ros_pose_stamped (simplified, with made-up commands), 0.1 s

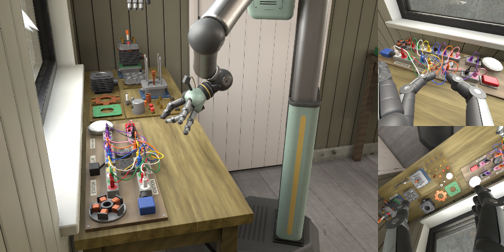R 546 40 454, 0 0 -100, 0 100 0, 126, tips 0 -75 145, 23 74 147, 0 74 147, -23 74 147. L 339 410 139, 68 60 -42, 66 -75 0, 19, tips 0 19 145, 23 -102 130, 0 -18 147, -23 -101 130. Base. Camera -33 1587 686, 22 -88 -43, -97 -24 -1
right_pose: {position: {x: 0.5457, y: 0.0399, z: 0.4545}, orientation: {x: 0.000, y: -1.000, z: 0.001, w: 0.001}}
right_gripper: {position: 0.1261}
right_thumb: {thumb_x: 0.0000, thumb_y: -0.0753, thumb_z: 0.1451}
right_index: {index_x: 0.0230, index_y: 0.0736, index_z: 0.1467}
right_middle: {middle_x: 0.0000, middle_y: 0.0736, middle_z: 0.1467}
right_ring: {ring_x: -0.0230, ring_y: 0.0736, ring_z: 0.1467}
left_pose: {position: {x: 0.3388, y: 0.4098, z: 0.1391}, orientation: {x: -0.788, y: -0.299, z: -0.503, w: 0.190}}
left_gripper: {position: 0.0194}
left_thumb: {thumb_x: 0.0000, thumb_y: 0.0193, thumb_z: 0.1451}
left_index: {index_x: 0.0230, index_y: -0.1018, index_z: 0.1300}
left_middle: {middle_x: 0.0000, middle_y: -0.0178, middle_z: 0.1468}
left_ring: {ring_x: -0.0230, ring_y: -0.1013, ring_z: 0.1304}
base: {forward: 0.0000, left: 0.0000, turn_left: 0.000}

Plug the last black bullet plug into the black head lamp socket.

right_pose: {position: {x: 0.5463, y: 0.0395, z: 0.4542}, orientation: {x: 0.000, y: -1.000, z: 0.001, w: 0.001}}
left_pose: {position: {x: 0.3199, y: 0.4180, z: 0.1288}, orientation: {x: -0.785, y: -0.300, z: -0.506, w: 0.195}}
left_gripper: {position: 0.0193}
left_thumb: {thumb_x: 0.0000, thumb_y: 0.0197, thumb_z: 0.1453}
left_index: {index_x: 0.0230, index_y: -0.1034, index_z: 0.1289}
left_middle: {middle_x: 0.0000, middle_y: -0.0181, middle_z: 0.1467}
left_ring: {ring_x: -0.0230, ring_y: -0.1035, ring_z: 0.1283}
